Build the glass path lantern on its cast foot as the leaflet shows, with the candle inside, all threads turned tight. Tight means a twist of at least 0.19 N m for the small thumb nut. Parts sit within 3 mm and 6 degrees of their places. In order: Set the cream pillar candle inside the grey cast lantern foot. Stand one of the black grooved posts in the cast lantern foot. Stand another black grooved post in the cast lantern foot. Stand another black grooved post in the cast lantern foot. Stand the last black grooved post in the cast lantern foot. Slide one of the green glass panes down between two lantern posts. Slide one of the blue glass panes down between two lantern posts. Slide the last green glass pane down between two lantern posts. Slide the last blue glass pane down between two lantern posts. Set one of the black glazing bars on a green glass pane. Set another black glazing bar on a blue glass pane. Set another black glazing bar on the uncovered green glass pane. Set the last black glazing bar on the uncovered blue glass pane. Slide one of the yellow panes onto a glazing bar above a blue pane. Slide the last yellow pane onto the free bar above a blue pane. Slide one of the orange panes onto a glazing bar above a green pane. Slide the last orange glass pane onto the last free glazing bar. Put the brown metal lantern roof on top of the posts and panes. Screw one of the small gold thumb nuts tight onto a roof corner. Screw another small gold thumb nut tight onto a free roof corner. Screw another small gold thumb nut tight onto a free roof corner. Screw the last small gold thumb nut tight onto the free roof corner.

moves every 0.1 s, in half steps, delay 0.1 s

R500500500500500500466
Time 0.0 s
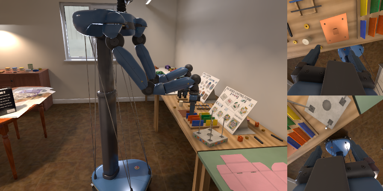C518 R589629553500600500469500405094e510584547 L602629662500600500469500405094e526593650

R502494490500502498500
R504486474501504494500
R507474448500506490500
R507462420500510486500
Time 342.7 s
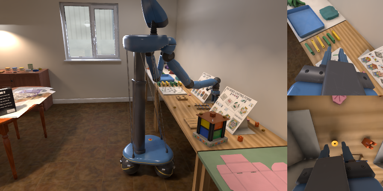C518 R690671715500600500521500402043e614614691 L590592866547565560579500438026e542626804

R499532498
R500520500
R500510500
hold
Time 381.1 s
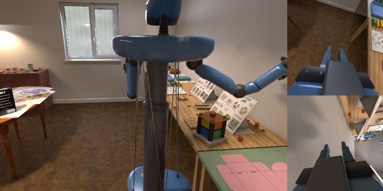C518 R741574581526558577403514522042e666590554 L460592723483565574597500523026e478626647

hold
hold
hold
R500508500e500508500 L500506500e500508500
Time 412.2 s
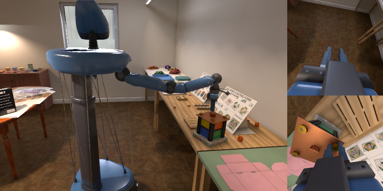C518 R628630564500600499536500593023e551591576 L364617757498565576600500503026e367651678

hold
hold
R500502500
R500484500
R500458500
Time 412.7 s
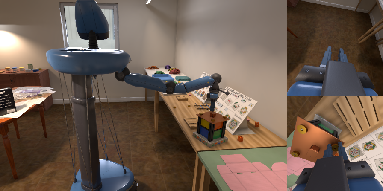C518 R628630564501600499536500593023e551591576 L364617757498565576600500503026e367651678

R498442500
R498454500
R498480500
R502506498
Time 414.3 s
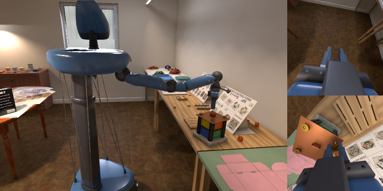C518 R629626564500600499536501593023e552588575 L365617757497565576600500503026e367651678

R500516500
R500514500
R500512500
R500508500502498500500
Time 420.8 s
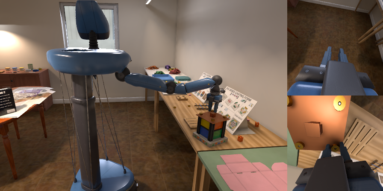C518 R629633564500600500426500568032e551591575 L365617757497565576600500503026e367651678

R502500500500390500500
R500500500500390500500
R498500500500390500500
R498498500500392500500
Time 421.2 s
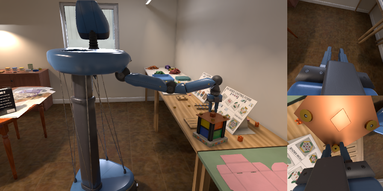C518 R629633564500600500401500490032e552590575 L365617757497565576600500503026e367651678

R500498500500392500500
R500498500500390500500
R500500500498390500500
R500500500498390500500
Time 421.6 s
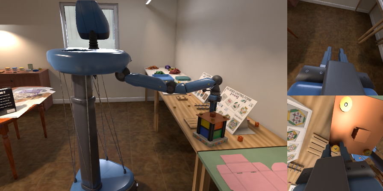C518 R629633564500600500441500419032e551590575 L365617757497565576600500503026e367651678

R500500500500390502500
R500500498500390502500
R500498498500390500500
R500498500500390500500
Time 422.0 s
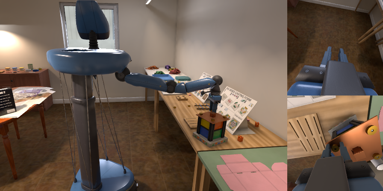C518 R629633564499600500522500402032e552589575 L365617757497565576600500503026e367651678

R498500500500392500500
R500500500500390500500
R500500500500390500500
R500498500500390500500
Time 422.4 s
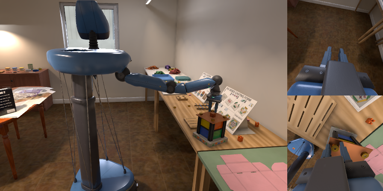C518 R629633564500600500588500452032e552590575 L365617757497565576600500503026e367651678

R500498500500390500500
R500498500500390498500
R500500500500392498500
R500500500500400500481
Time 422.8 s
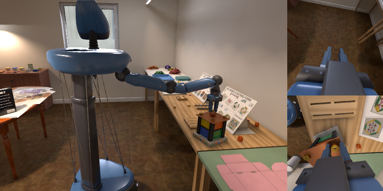C518 R629633564500600500594500534032e551590575 L365617757497565576600500503026e367651678

R500500500500438500500
R500500500500478500500
hold
hold
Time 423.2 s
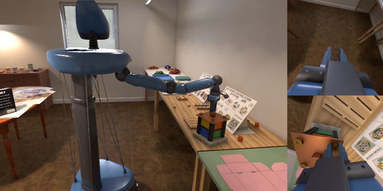C518 R629633564500600500567500574023e551590575 L365617757497565576600500503026e367651678

hold
R500500500500508500500
R500500500500548500500
R500500500500588500500
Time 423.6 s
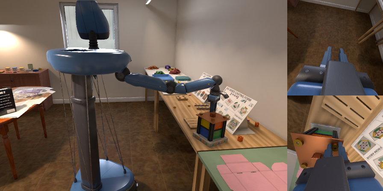C518 R629633564500600500572500569023e551590575 L365617757497565576600500503026e367651678

R500500500500606500500
R500500500500610500500
R500500502500610500500
R502500502500608500500
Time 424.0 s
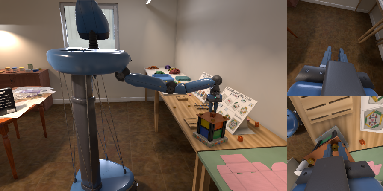C518 R629633564500600500600500495023e551591575 L365617757497565576600500503026e367651678

R502500502500610500500
R502498500500610500500
R502498500500610500500
R502498500500610500500
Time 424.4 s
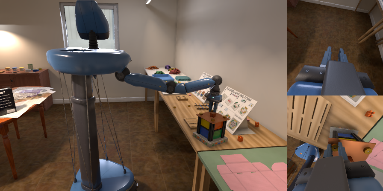C518 R629633564500600500563500422023e552590575 L364617757497565576600500503026e367651678

R502498500500610498500
R502498500500610498500
R502498500500610500500
R502498500500610500500
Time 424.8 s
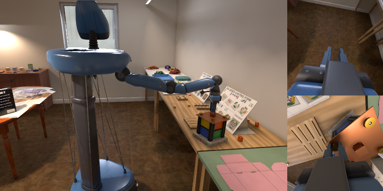C518 R629633564499600500483500401023e551590575 L365617757497565576600500503026e367651678

R502498500500610498500
R502498500500608498500
R502498498500608498500
R502498498500610498500
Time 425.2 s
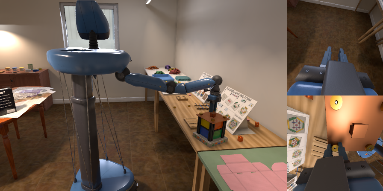C518 R629633564499600500415500447023e552590575 L365617757497565576600500503026e367651678

R502498498500610498500
R502498498500610498500
R502498498500610498500
R502498498500610498500
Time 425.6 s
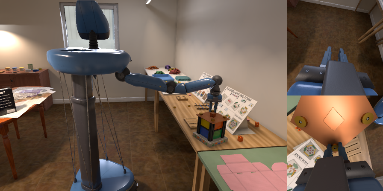C518 R629633564500600500404500528023e552590575 L365617757497565576600500503026e367651678

R500498498500610498500
R500498498500610500500
R500498498500610500500
R500498500500602500500
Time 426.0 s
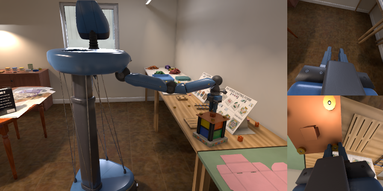C518 R629633564500600500458500591023e551590575 L365617757497565576600500503026e367651678

R500498500500562500500
R500498500500520500500
R500498500500504500500
hold
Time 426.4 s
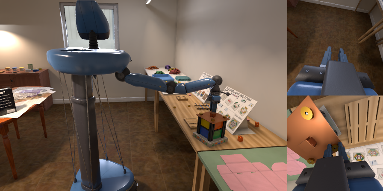C518 R629633564500600500495500600023e551590575 L365617757497565576600500503026e367651678

hold
R500498500500500500510
R500498500500500500509
hold
hold
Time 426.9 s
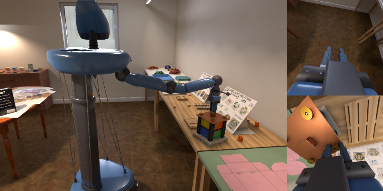C518 R629633564500600500495500600033e552590575 L365617757497565576600500503026e367651678

R498500500500492500500
R498500498500452500500
R500500498500410500500
R500500500500394500500
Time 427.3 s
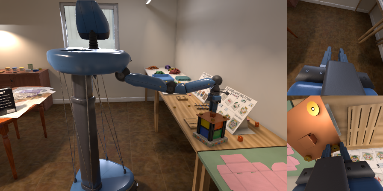C518 R629633564500600500470500595032e551590575 L365617757497565576600500503026e367651678

R500500500500392500500
R500500500500390500500
R500498500500390500500
R498498500500392500500
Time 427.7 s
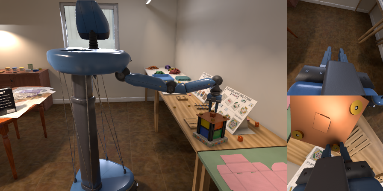C518 R629633564500600500409500541032e552590575 L365617757497565576600500503026e367651678

R498498500500390500500
R500500500500390500500
R500500500500390500500
R500500500500390500500
